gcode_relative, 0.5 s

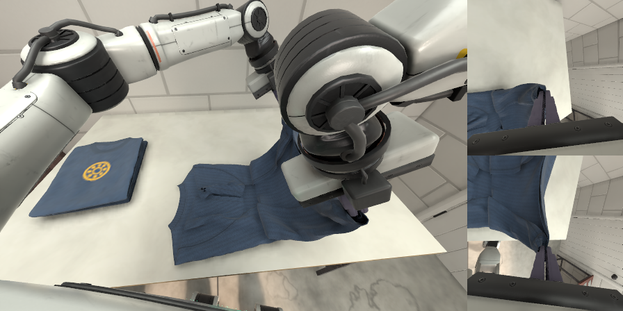R 302 -177 251, 13 -56 -82, 19 -80 57, 4. L 594 -104 250, 13 -55 -82, 19 -80 57, 4. Base. Head 8 46. Camera 150 12 502, 69 10 -72, 14 -99 0

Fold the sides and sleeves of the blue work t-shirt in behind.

T1 G91 G1 X14.7 Y-60.4 Z-31.6 A-0.7 B-0.6 C0.0 S5.7
T2 G91 G1 X14.2 Y-60.9 Z-32.0 A-0.9 B0.0 C-0.1 S5.8
